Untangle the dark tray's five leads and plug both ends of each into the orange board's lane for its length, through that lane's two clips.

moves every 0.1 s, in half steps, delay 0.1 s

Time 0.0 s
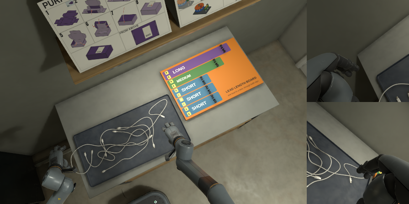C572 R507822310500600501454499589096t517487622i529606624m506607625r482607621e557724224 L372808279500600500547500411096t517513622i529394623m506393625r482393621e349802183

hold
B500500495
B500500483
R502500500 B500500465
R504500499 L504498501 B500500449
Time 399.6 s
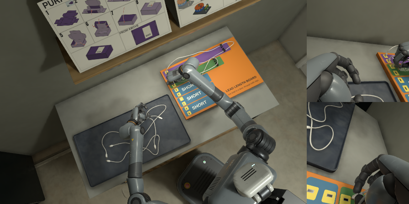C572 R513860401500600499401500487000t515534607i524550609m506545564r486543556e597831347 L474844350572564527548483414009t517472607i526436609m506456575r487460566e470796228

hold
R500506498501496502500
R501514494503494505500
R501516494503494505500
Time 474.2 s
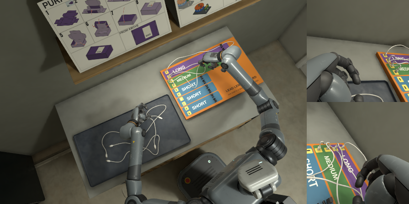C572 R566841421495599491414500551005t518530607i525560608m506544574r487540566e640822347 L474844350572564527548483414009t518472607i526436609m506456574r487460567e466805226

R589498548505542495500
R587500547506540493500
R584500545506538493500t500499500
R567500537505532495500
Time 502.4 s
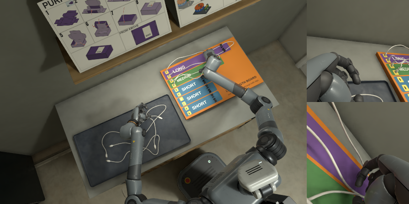C572 R574864442532594509469501595007t518530608i525562609m506544575r487541567e630820351 L474844350572564527548483414009t518472607i526436609m506456574r487460567e466805226

hold
hold
Rt500504500i500495500
hold
Rt500504500i500495500
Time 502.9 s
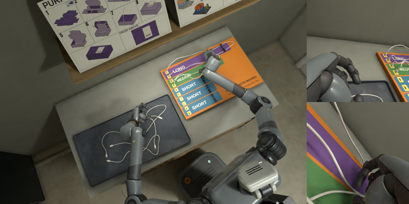C572 R574865443532594509469501595004t518532608i525560609m506544575r487541567e629821350 L474844350572564527548483414009t518472607i526436609m506456574r487460567e466805226

Rt500503500i500495500
Ri500495500
Rt500503500i500495500
Rt500504500i500495500
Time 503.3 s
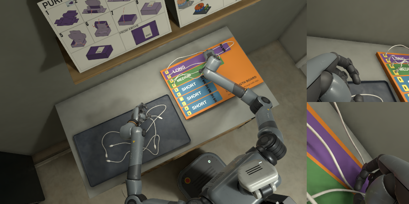C572 R574865443532594509469501595000t518535608i525555609m506544575r487541567e629820350 L474844350572564527548483414009t518472607i526436609m506456574r487460567e466805226

Rt500504500i500495499
Rt500505499i500495498
Rt500503499i500497499
Rt500503498i500496498m500500499r500500499
Rt500506497i499494496m500500497r500500497
Rt500508496i499492495
Rm500500497r500500497
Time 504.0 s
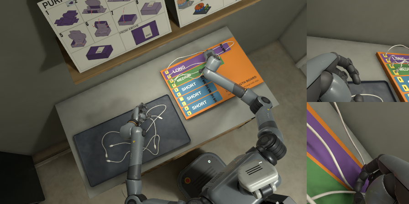C572 R574865443532594509469501595000t518537608i524551610m506544574r487541566e629820350 L474844350572564527548483414009t518472607i526436609m506456574r487460567e466805226

Rm500500497r500500497
Rm500500497r500500497
Rm500500497r500500497
Rt501507497m500500497r500500497
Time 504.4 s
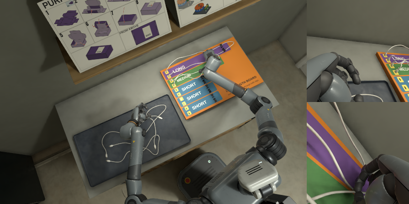C572 R574865443532594509469501595000t518539607i524549609m506544570r487541562e629820350 L474844350572564527548483414009t518472607i526436609m506456574r487460567e466805226

Rm500500497
R500492498m500500497r500501497
R500478500m500500497
R500476500r500501498
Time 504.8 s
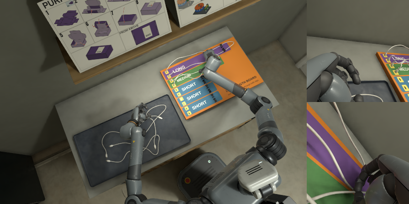C572 R574865442532594509469501595000t518539608i524549609m506544567r487541559e630820350 L474844350572564527548483414009t518472607i526436609m506456574r487460567e466805226

R500486500m500501498r500501499
Rr500501499
hold
hold
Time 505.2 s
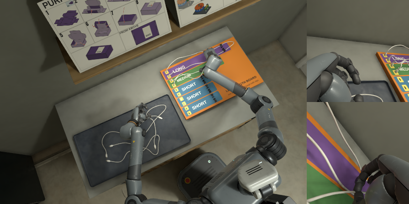C572 R574862443532594509469501595000t518539608i524549609m506545564r486543557e630820351 L474844350572564527548483414009t518472607i526436609m506456574r487460567e466805226

Rt500505497i499495496
Rt500500499i500502499m500499504r500499504
Rt499493500i501510500m500500506r500500507
Rt499491501i501513501m500498508r500498509
Rt500491501i501512501m500499507
Rt500496500i500506500m500500506
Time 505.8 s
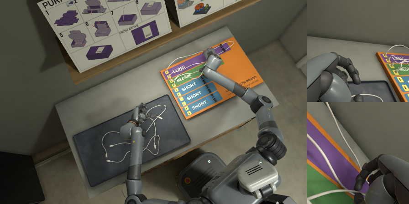C572 R574862443532594509469501595000t517534607i525558608m506544569r487542563e630820351 L474844350572564527548483414009t518472607i526436609m506456574r487460567e466805226

Ri500501500m500501503
Rr500500501
hold
hold
R504486501t500501500
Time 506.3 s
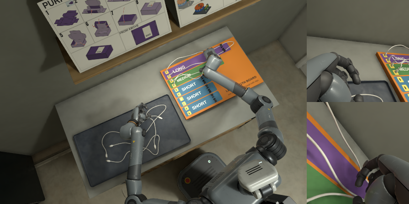C572 R574862443532594509469501595007t517530607i525563609m506544575r487540567e630820351 L474844350572564527548483414009t518472607i526436609m506456574r487460567e466805226

R508472502
R508468502
R506474501
R504484501
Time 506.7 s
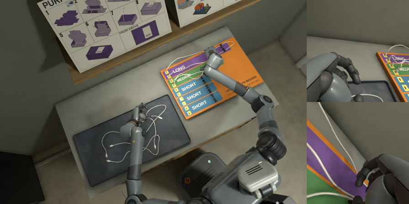C572 R575857443532594509469501595006t517531607i525563609m506544575r487540567e631818352 L474844350572564527548483414009t518472607i526436609m506456574r487460567e466805226

R502494500
hold
hold
R497516497t500499500
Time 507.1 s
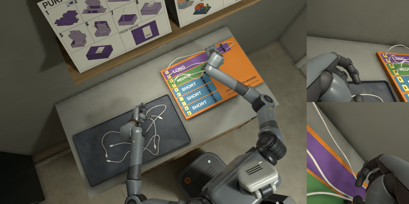C572 R576855443532594509469501595006t517531607i525563609m506544575r487540567e631818352 L474844350572564527548483414009t518472607i526436609m506456574r487460567e466805226

R494532492
R494538492
R495534495
R497530495
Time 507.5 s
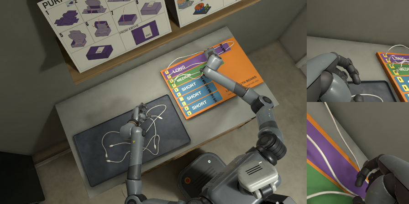C572 R575861442532594509469501595007t517530607i525563609m506544575r487540567e631820351 L474844350572564527548483414009t518472607i526436609m506456574r487460567e466805226

R499524498
R500512500
hold
hold
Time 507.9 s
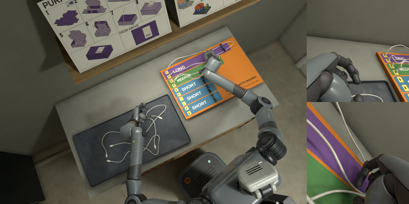C572 R575866442532594509469501595007t517530607i525563609m506544575r487540567e630821350 L474844350572564527548483414009t518472607i526436609m506456574r487460567e466805226

hold
R499496498t500503500i500497500
Rt500505500i499495500
hold
Rt500503500i499495500
Rt500502500i499495500
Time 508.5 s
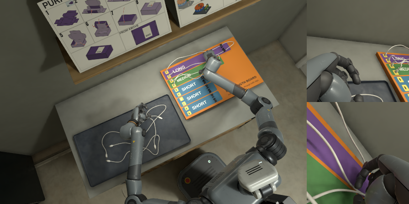C572 R574865441532594509469501595001t517534607i525558609m506544575r487540567e630821350 L474844350572564527548483414009t518472607i526436609m506456574r487460567e466805226

Rt500502500i499495500
Rt500503500i499495500
Rt500504500i499495499
Rt500504500i499495499
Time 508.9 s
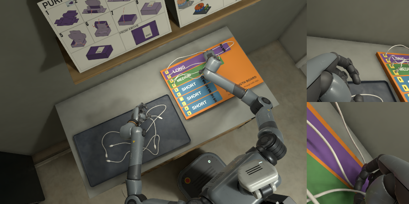C572 R574865441532594509469501595000t517535608i524553609m506544575r487540567e630821350 L474844350572564527548483414009t518472607i526436609m506456574r487460567e466805226

Rt500505499i500495498
Rt500502499i500498499
Rt501505498i500495497m500500498r500500498
Rt501507496i500493495m500500497r500500497
Rt501508496i499492495
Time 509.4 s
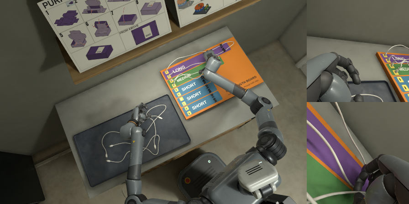C572 R574865441532594509469501595000t518537608i524551610m506544574r487540566e630821350 L474844350572564527548483414009t518472607i526436609m506456574r487460567e466805226

Rm500500497r500500497
Rm500500497r500500497
Rm500500497
Rm500500497r500500497
Rm500500497
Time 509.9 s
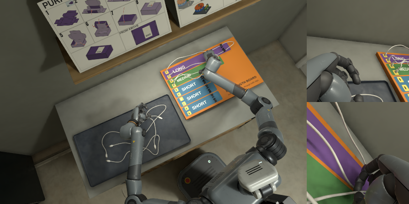C572 R574865441532594509469501595000t518538608i524550609m506544569r487540561e630821350 L474844350572564527548483414009t518472607i526436609m506456574r487460567e466805226

R500498500m500500497r500500497
R500484500m500500497r500501497
R500474500m500500497e506488508
R500480500m500501498
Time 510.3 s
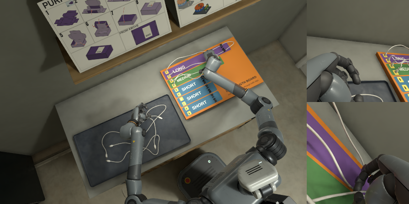C572 R574863441532594509469501595000t518538608i524550609m506544566r487541558e630821350 L474844350572564527548483414009t518472607i526436609m506456574r487460567e466805226

Rm500501498r500501499
hold
Rr500501499
R504500501
R515500506498502508500
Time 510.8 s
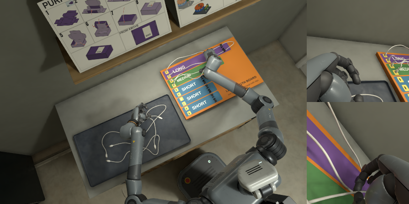C572 R574862441532594509469501595000t518538608i524550609m506545563r486542556e631820351 L474844350572564527548483414009t518472607i526436609m506456574r487460567e466805226

R530502511496502518500
R539504516493502523500
R545504517492504525500
R546504515492504525500
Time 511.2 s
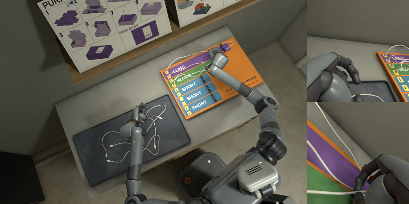C572 R581862444520598505471501596000t518538608i524550609m506545563r486543556e636820350 L474844350572564527548483414009t518472607i526436609m506456574r487460567e466805226

R542504514492504525500
R536504513493504521500
R530502511496502518500
R517502508
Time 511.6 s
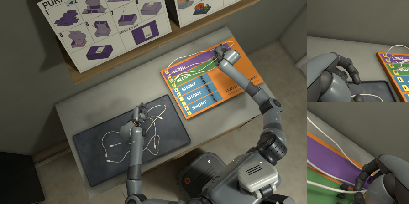C572 R588863446504600500473501596000t518538608i524550609m506545563r486543556e642820347 L474844350572564527548483414009t518472607i526436609m506456574r487460567e466805226

R505500503
hold
hold
R498502500501500494500
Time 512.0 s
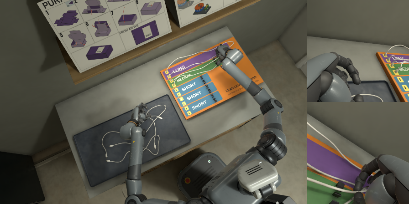C572 R590863447500600500474500596000t518538608i524550609m506545563r486543556e643820347 L474844350572564527548483414009t518472607i526436609m506456574r487460567e466805226

R498506501503500488500
R497510503503500486500
R498514501503500486500
R498518500503500488500
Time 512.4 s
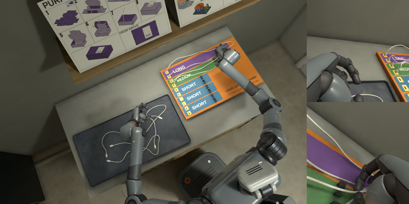C572 R590865448508600501474501596000t518538608i524550609m506545563r486543556e641820348 L474844350572564527548483414009t518472607i526436609m506456574r487460567e466805226

R498518500502500490500
R500512498
R501506494
R500504498
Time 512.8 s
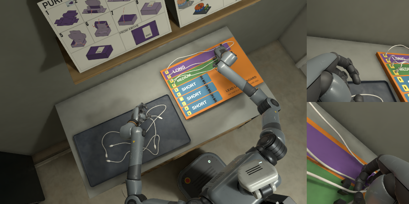C572 R589868448514599503474501596000t518538608i524550609m506545563r486543556e640820348 L474844350572564527548483414009t518472607i526436609m506456574r487460567e466805226

R499502504
R499502504
hold
R500502502
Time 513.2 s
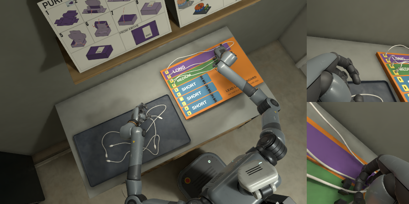C572 R589868448514599503474501596000t518537608i524550609m506545563r486543556e639821348 L474844350572564527548483414009t518472607i526436609m506456574r487460567e466805226

hold
R500502502
R497502505
R494502509
R493502511
R493500511
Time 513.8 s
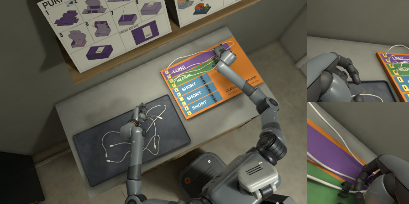C572 R589868449514599502474501596000t518537608i524550609m506545563r486543556e638820348 L474844350572564527548483414009t518472607i526436609m506456574r487460567e466805226

R494500507t500504497i500498497m500499503r500499502
Rt499502499i500501499m500498507r500499505
Rt499495500i501510500m500500508r500500507
Rt500488502i502516501m500501508r500500507
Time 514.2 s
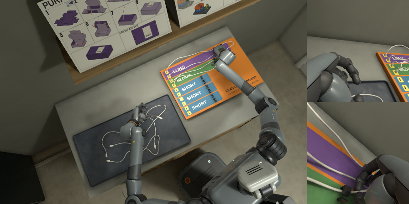C572 R588868450514599502474501596000t518538607i524551608m506544566r487542558e636820349 L474844350572564527548483414009t518472607i526436609m506456574r487460567e466805226

R500500500t500486501i501517500m500501508r500499505
Rt500492500i501514500m500500507r500498504
Rt500498499m500500505
Rt500501500i500501501
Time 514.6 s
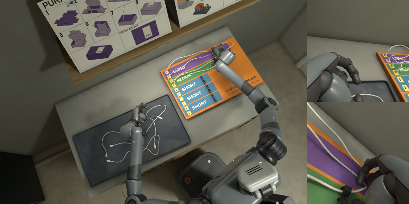C572 R588868450514599503474501596015t517525608i526569608m506544577r487540566e636820349 L474844350572564527548483414009t518472607i526436609m506456574r487460567e466805226

Ri500498501
Rt500501500i500497501
Ri500497500m500500499
Ri500497500m500500497
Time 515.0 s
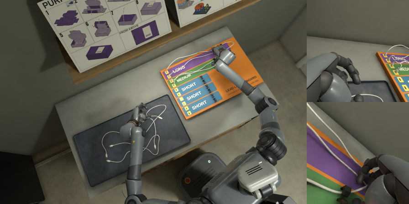C572 R588868450514599503474501596013t517526608i526569609m506544578r487540567e636820349 L474844350572564527548483414009t518472607i526436609m506456574r487460567e466805226

Ri500497500
hold
Ri500498500
R500494500
R500480500
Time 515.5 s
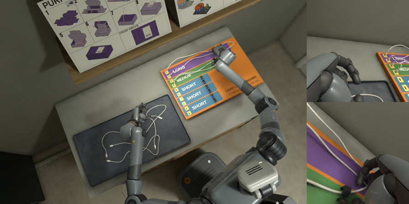C572 R588868450514599503474501596012t517527607i526566609m506544575r487540567e636820349 L474844350572564527548483414009t518472607i526436609m506456574r487460567e466805226

R500470500
R500466500i500501500
R498468500
R498470500
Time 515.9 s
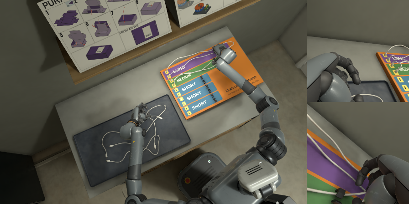C572 R588863450514599503474501596011t517527607i526565609m506544575r487540567e637819350 L474844350572564527548483414009t518472607i526436609m506456574r487460567e466805226

R500478500
hold
R500498498
hold
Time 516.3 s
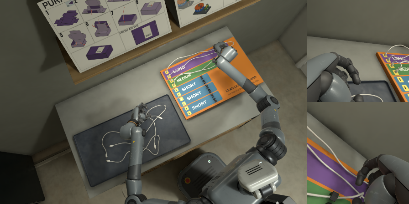C572 R587858450514599503474501596011t517527607i526566609m506544575r487540567e638817351 L474844350572564527548483414009t518472607i526436609m506456574r487460567e466805226

hold
R500478500
R502458500t500503500i500497500
R509450498500498502500t500502499i500498499
